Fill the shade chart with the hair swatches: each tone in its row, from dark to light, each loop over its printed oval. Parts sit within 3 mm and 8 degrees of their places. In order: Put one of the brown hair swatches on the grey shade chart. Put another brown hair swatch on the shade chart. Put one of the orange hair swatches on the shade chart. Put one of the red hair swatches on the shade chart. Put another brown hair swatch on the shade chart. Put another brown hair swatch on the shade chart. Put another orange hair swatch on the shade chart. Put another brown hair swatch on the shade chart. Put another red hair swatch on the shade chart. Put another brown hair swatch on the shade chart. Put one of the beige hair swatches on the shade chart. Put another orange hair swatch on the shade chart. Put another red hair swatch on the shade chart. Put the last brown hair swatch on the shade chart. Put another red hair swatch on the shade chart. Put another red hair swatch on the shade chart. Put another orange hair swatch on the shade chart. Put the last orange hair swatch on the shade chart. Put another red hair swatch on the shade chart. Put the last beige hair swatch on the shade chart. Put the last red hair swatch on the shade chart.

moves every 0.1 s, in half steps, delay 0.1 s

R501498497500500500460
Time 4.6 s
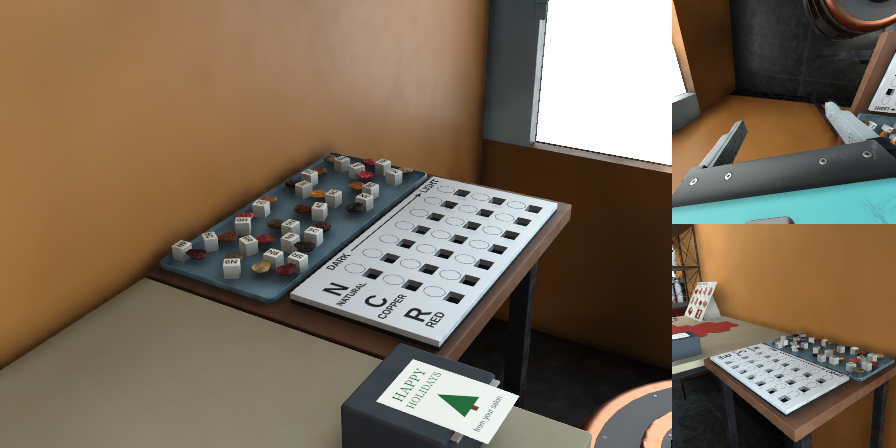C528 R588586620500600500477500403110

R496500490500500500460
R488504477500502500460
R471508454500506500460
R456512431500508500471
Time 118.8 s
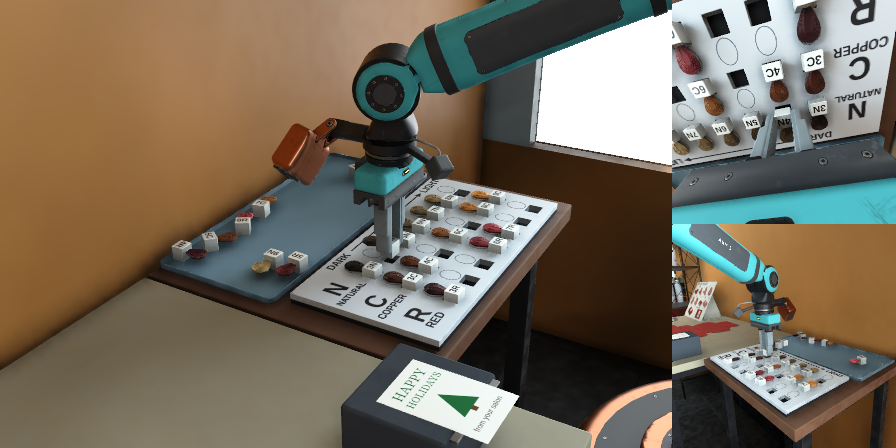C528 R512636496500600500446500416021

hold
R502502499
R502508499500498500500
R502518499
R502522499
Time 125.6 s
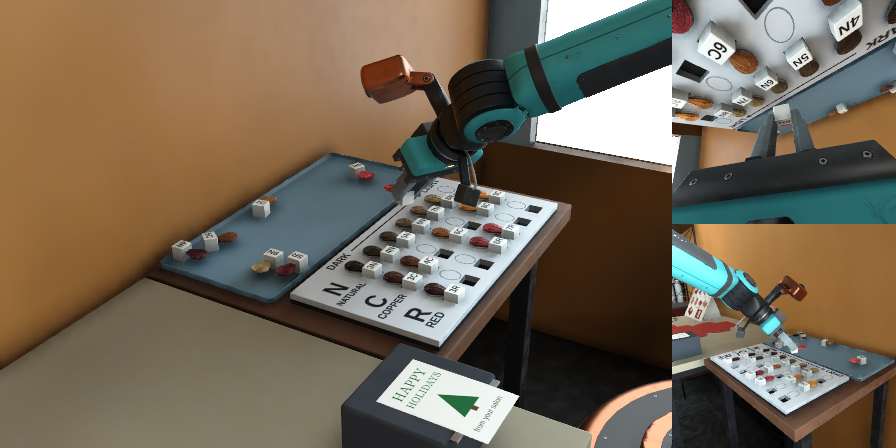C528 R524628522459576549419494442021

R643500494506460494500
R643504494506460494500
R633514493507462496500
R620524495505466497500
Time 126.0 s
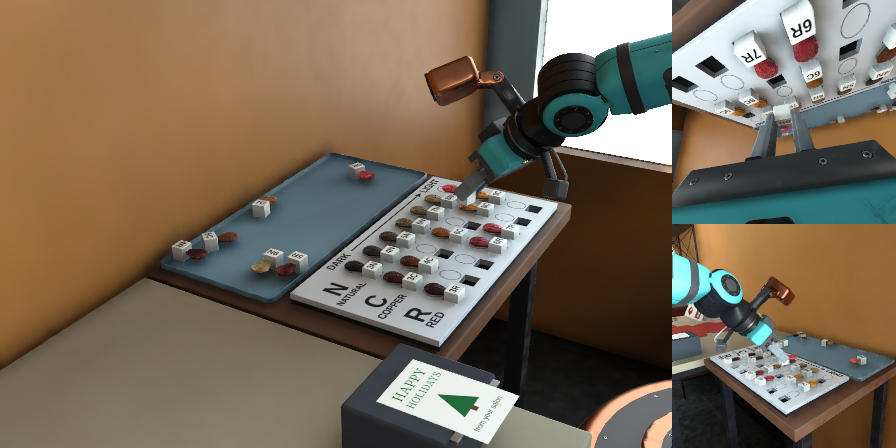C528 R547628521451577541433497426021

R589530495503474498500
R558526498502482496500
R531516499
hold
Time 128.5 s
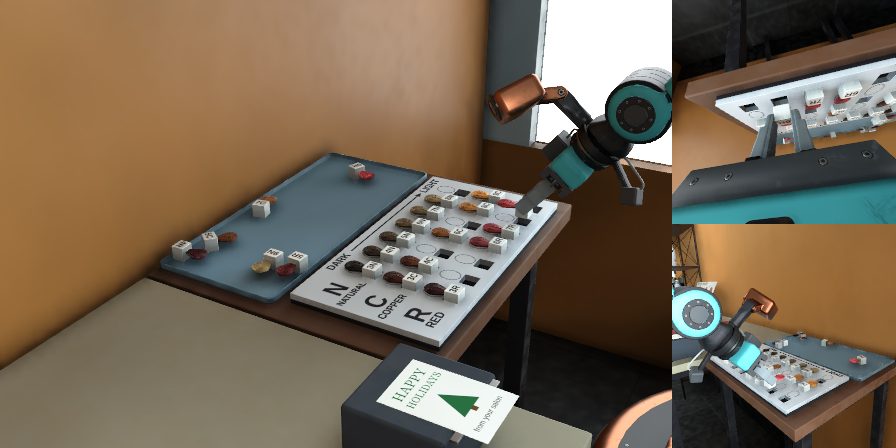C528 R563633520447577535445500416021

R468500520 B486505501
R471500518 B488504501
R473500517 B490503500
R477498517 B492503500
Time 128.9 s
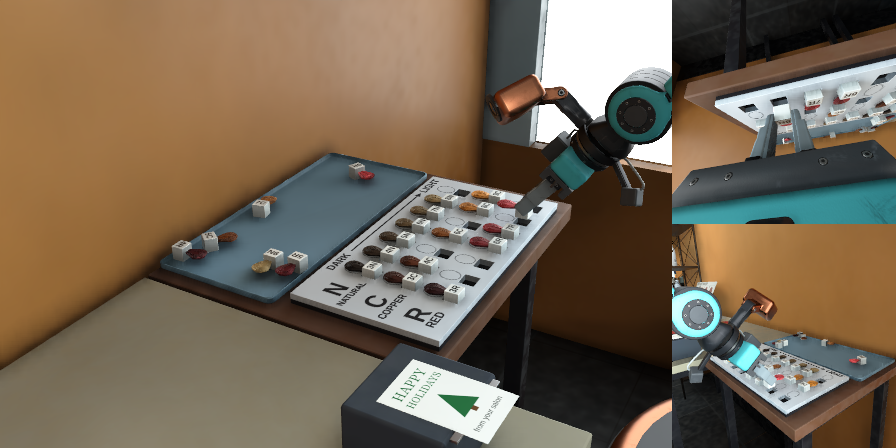C528 R563633520447577535445500416021

R483498514 B494502500
B496501500
hold
R498498501
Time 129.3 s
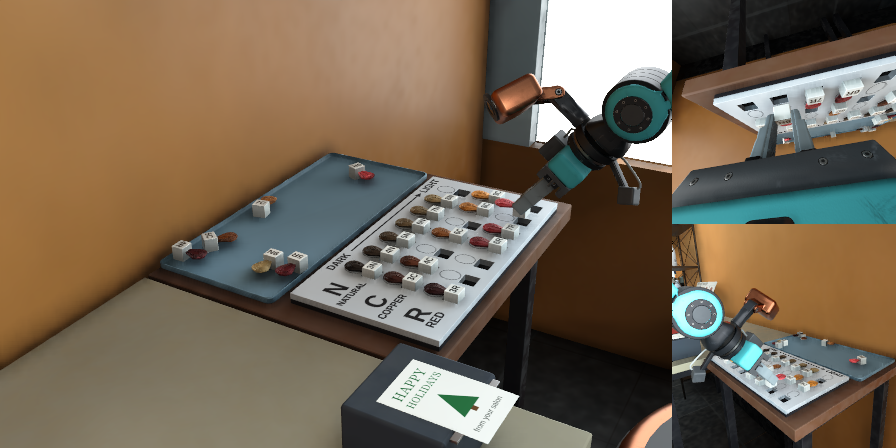C528 R562633520447577535445500416021

hold
hold
hold
R506504498497500499500
R510508496494498502500
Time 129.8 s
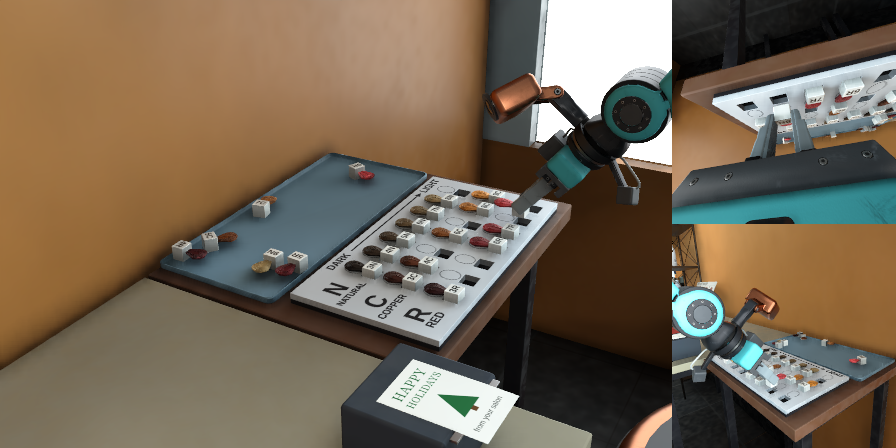C528 R562633520447577535445500416021

R510510496
R508506497496498500500
hold
hold
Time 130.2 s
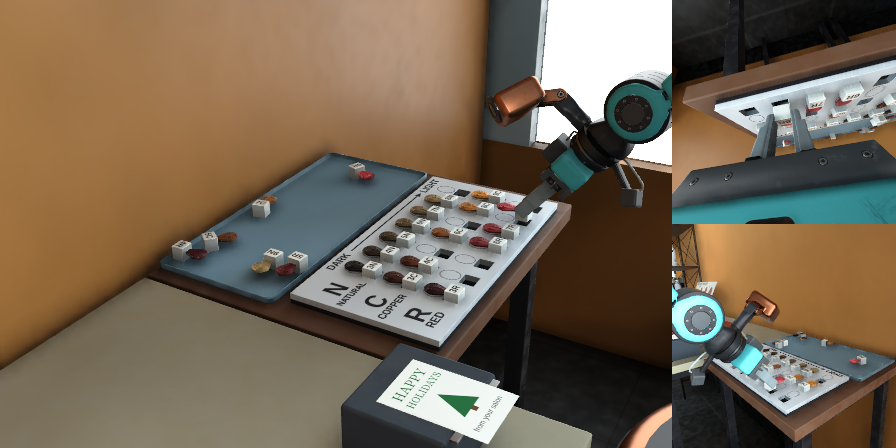C528 R563635520446578532446498416021

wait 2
R499500503
R499504503502500499500
R499514503
R500522500
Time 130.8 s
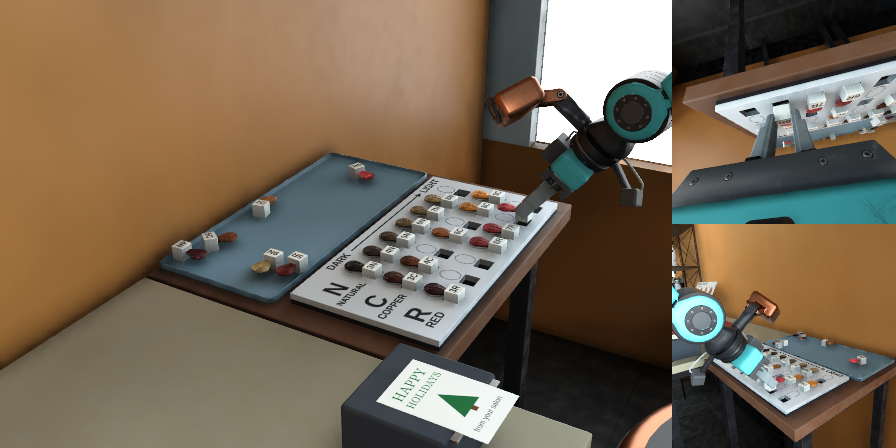C528 R563635520446578532446498416021

R500518500
hold
hold
hold
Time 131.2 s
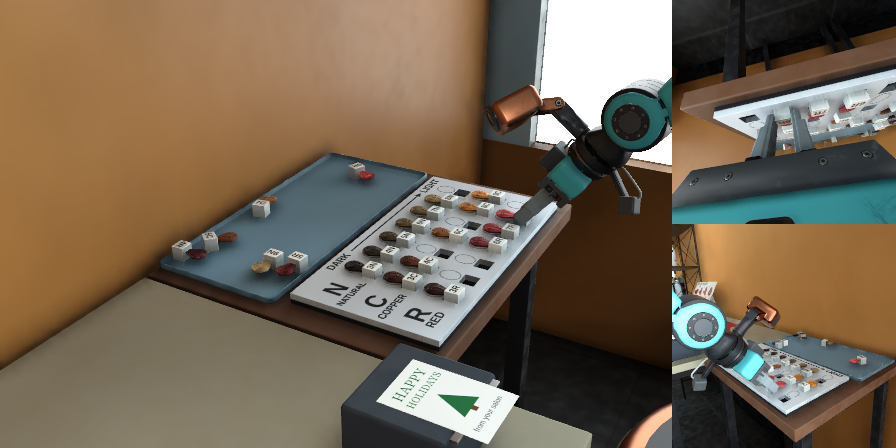C528 R563638520447578532446498416021

hold
R502500499500500500512
hold
hold
hold
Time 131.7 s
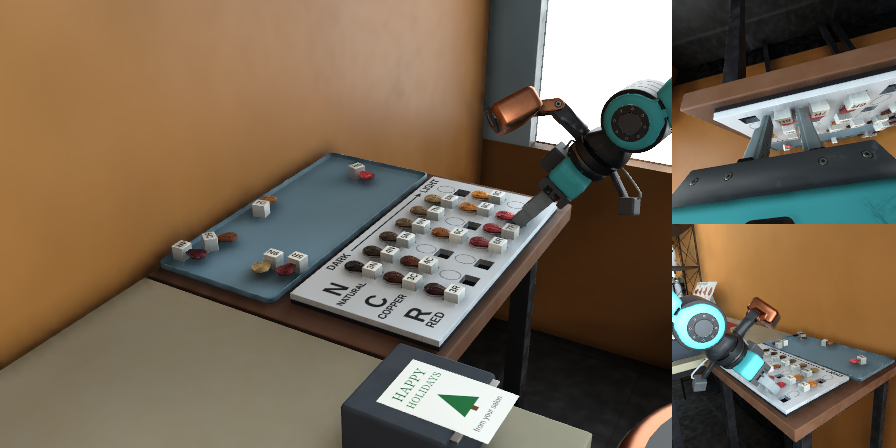C528 R563638520447578532446498416033

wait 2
R501480502
R499462503500498500500
R490450511500486496500
R477450520497468492500
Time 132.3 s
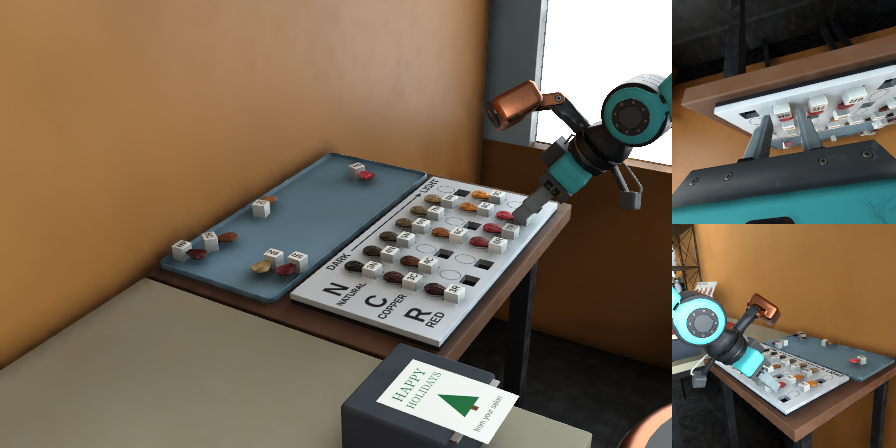C528 R562634521446578532448499415033

R461464532495450489500
R450478541494436487500
R443490548495428484500
R434494556497414481500
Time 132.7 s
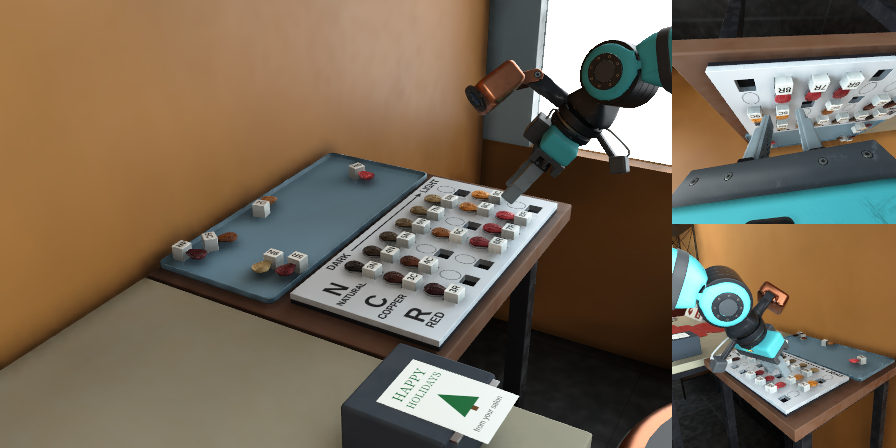C528 R556630526446583513475499403033

R425496565499402477500
R418498572503390475500
R412500578506382472500
R410500581512376474500
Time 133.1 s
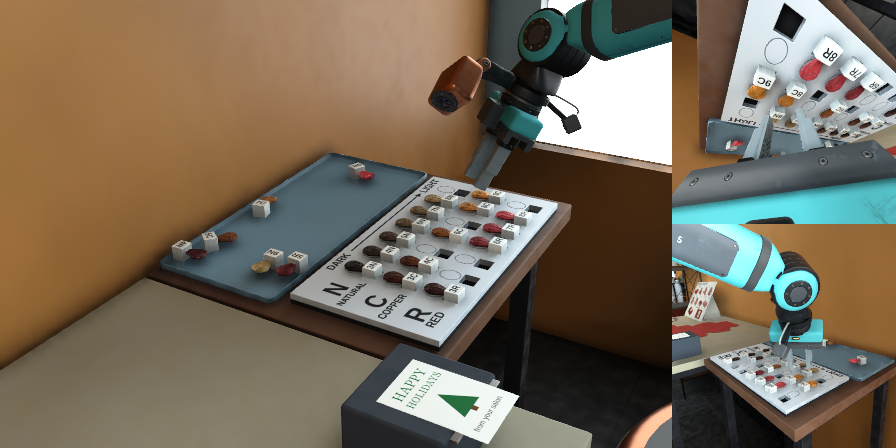C528 R543630537459590487531500405033

R405498585517370475500
R401498587523366476500
R398498586528364480500
R397500587531364485500
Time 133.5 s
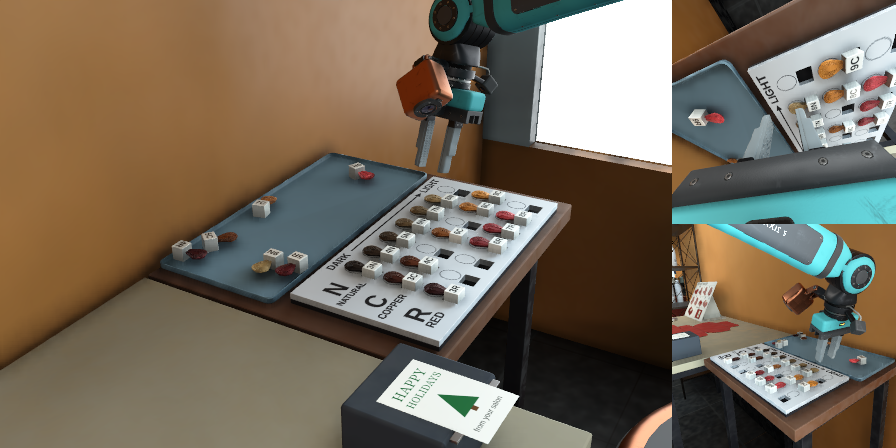C528 R528630551486596477586501450033

R397498587532364491500
R400502585533366496500
R406508579530376502500
R419518566527392504500
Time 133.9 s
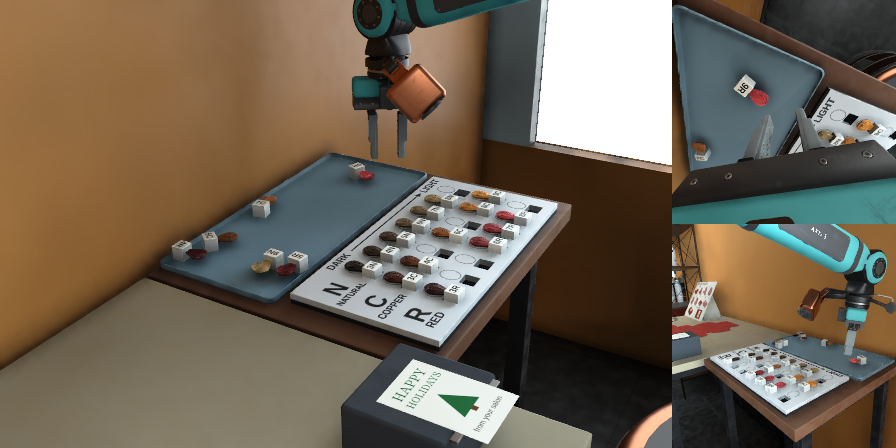C528 R512630565502599490598500521033

R440526550520418506500
R459528533514444507500
R479518518
hold
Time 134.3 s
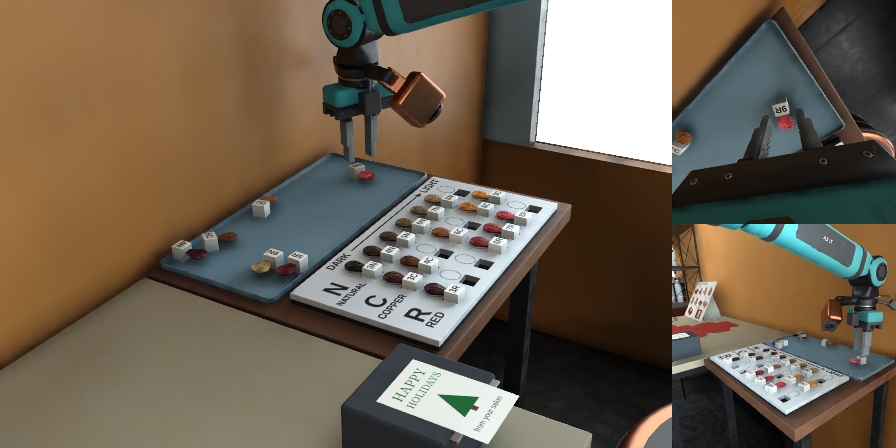C528 R503635571501600499583500555033

R498502501503496501500
hold
R501498497
hold
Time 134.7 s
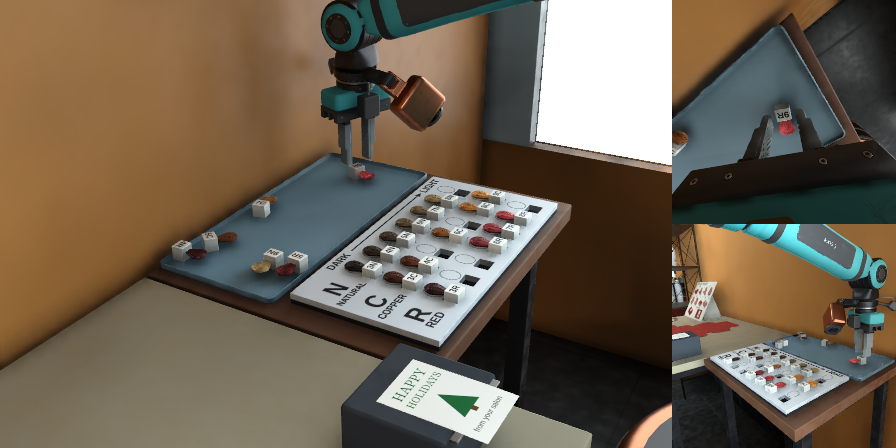C528 R503635572500600500582500557033

hold
hold
R502494496
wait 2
R502496496
hold
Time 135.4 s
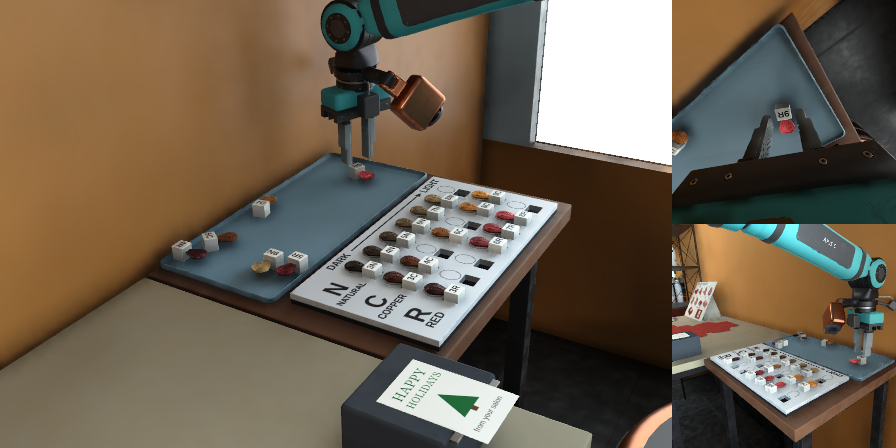C528 R503635571500600500582500557033

hold
R501510497
R499524498500502500500
R499530498
R499526498
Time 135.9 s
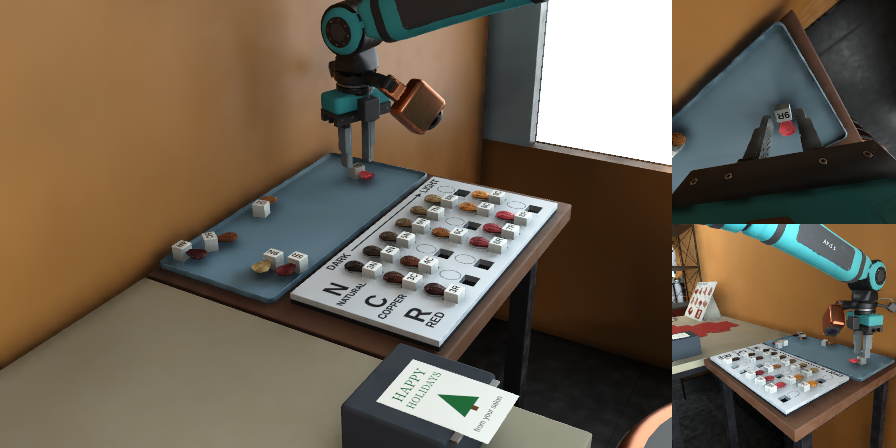C528 R503638571501600500583500556033

hold
R503506498
hold
R502498499501500502481
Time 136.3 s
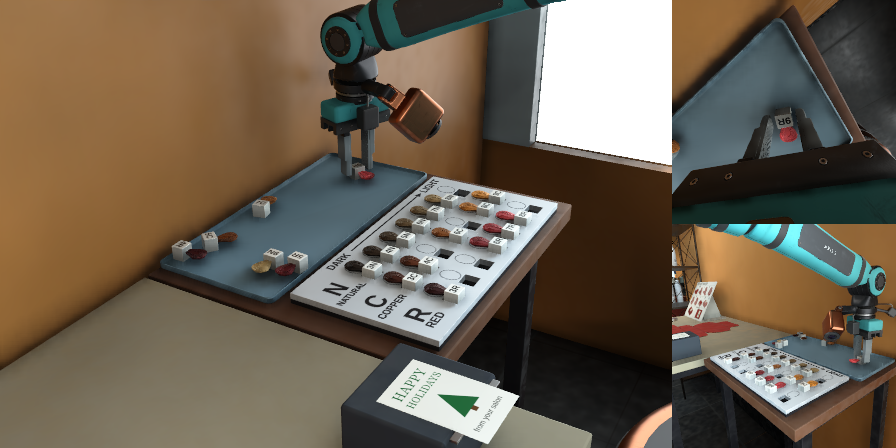C528 R503640571500600500583500556033

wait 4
R501496497500500500490
hold
hold
R502480499
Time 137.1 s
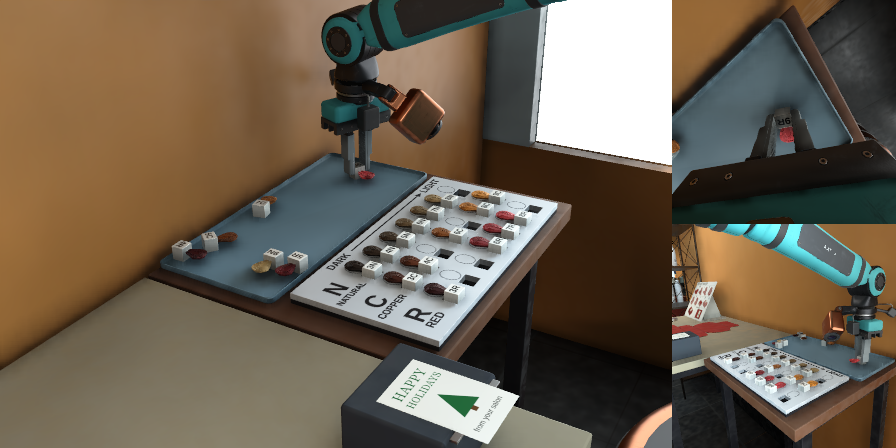C528 R503640571500600500583500556021

R505460497500502500500
R515444490500516500500
R532440480500534500500
R554444466500562500500
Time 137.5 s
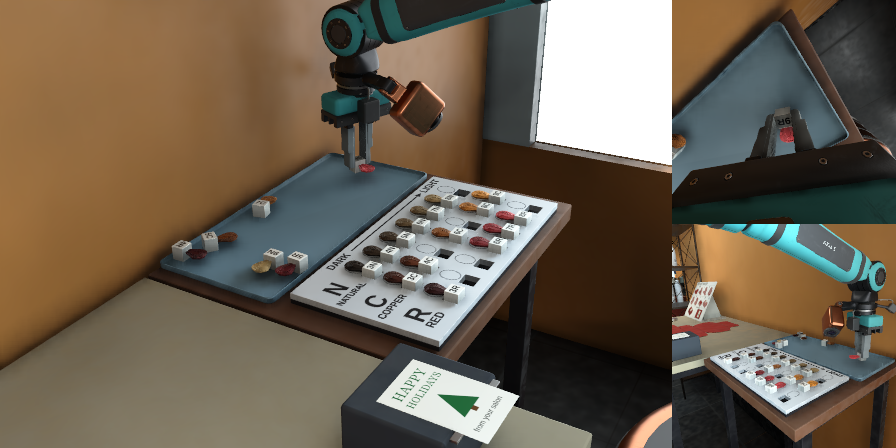C528 R504635571500600500585500553021

R578452450500588500500
R596466439500610500500
R608480431500624500500
R614492430498632501500
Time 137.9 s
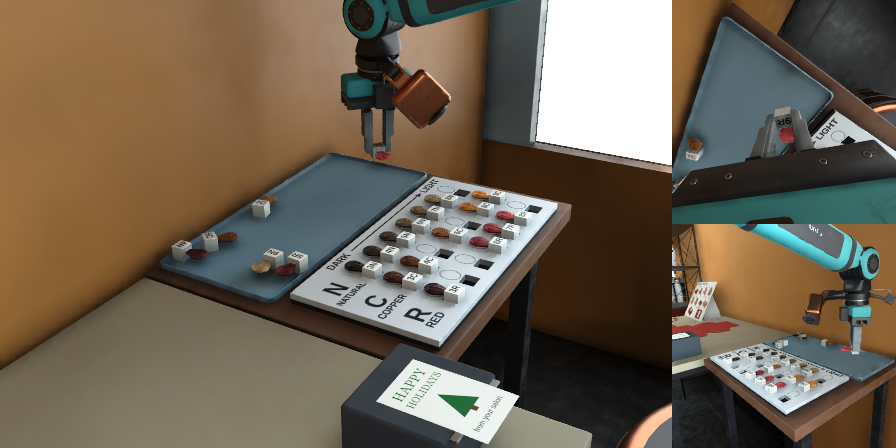C528 R516628564500600501600500507021

R617496427498636501500
R617498427500638500500
R616496426500638500500
R616498426500638500500
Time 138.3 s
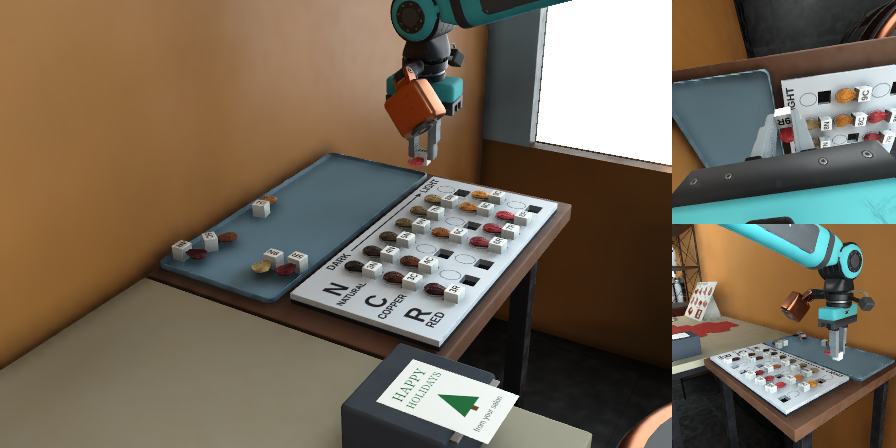C528 R534628552500600500578500438021

R616498426500638500500
R618506425500636500500
R616514426500636500500
R609522433500626500500
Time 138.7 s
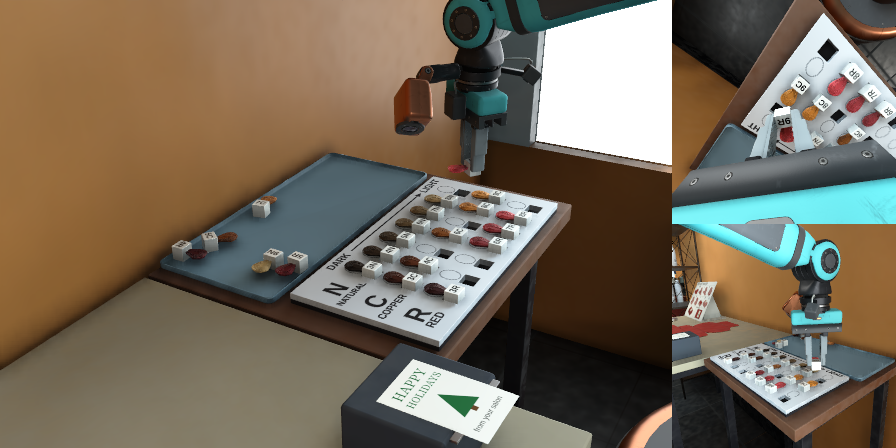C528 R552628541500600500515500401021

R597528440500614500500
R577534453500590500500
R556534464500564500500
R532524480500538500500
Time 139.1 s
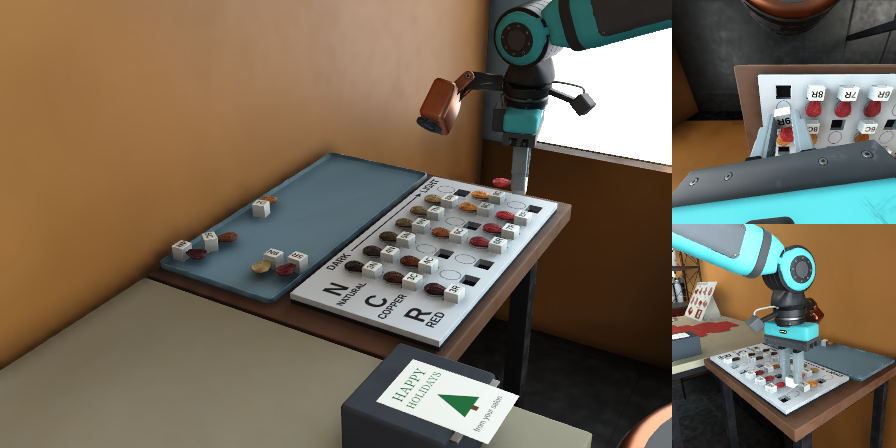C528 R567633532500600500456500410021

hold
R507504496
hold
hold
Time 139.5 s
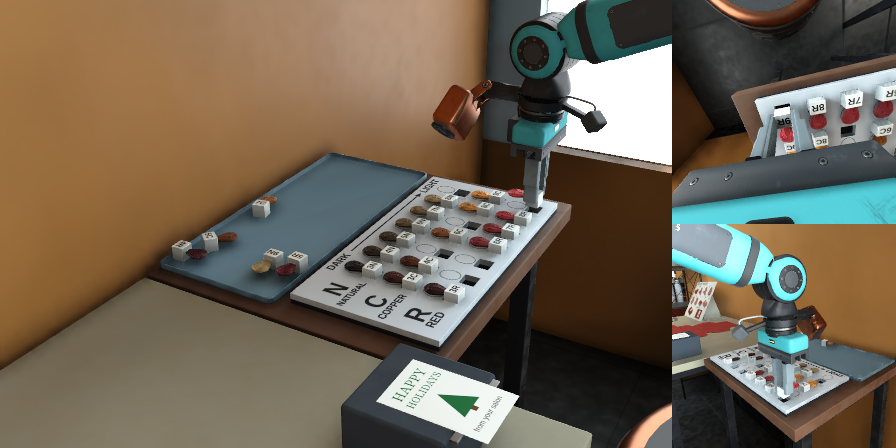C528 R569636530500600500446500416021

hold
R502502499
R502508499502498499500
R502518499
R502522499
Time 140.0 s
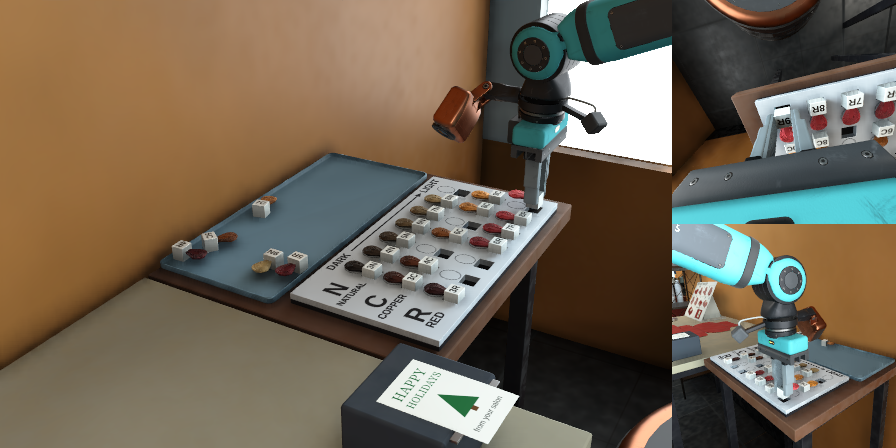C528 R569636530500600500446500416021

R502518499500500500500
R502512499500500500512
hold
hold
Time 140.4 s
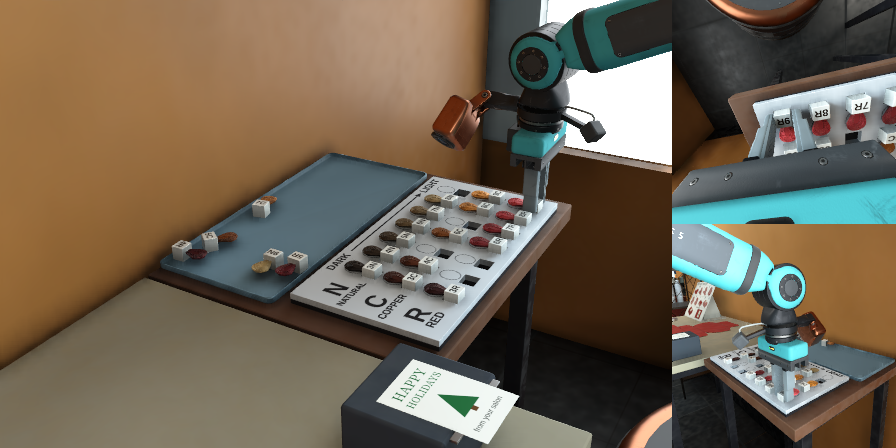C528 R569639530501600500446500416033

hold
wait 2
R502480499
R500462500500502500500
R486446500500506504500
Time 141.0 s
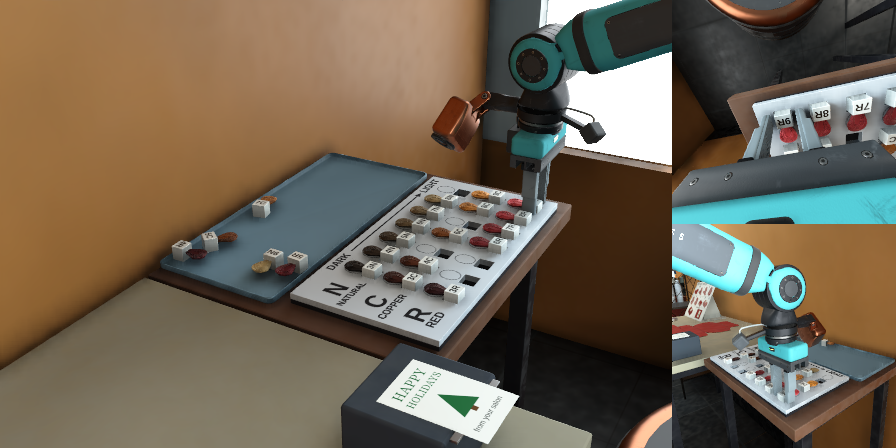C528 R569638530501600500447501416033

R466444503502514506500
R434454504503526512500
R407472507505536516500
R384484508508546521500
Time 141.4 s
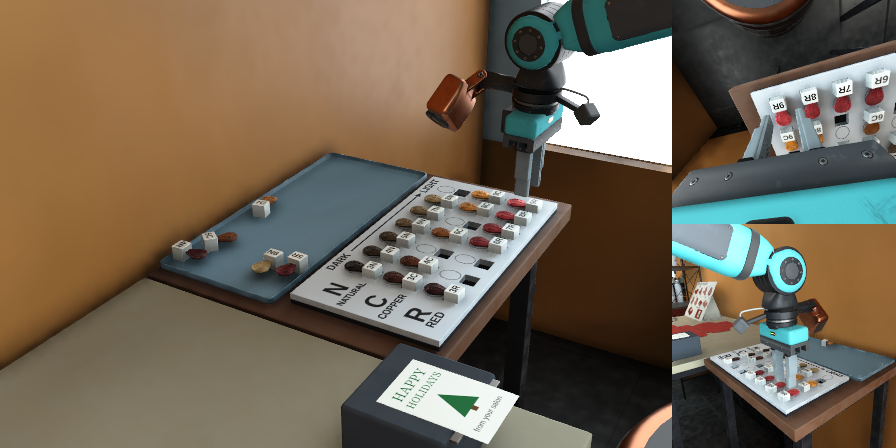C528 R563631531497600501439499421033

R371494509510550522500
R362496510511554524500
R359498509513554525500
R356498509515556524500
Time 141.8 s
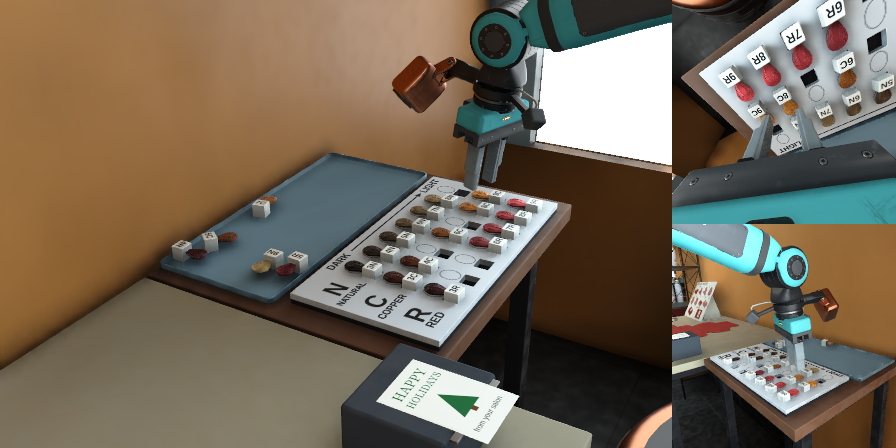C528 R543630532487599509420495440033

R356496509517556523500
R356496509518556521500
R356498509522556519500
R356498509523556518500
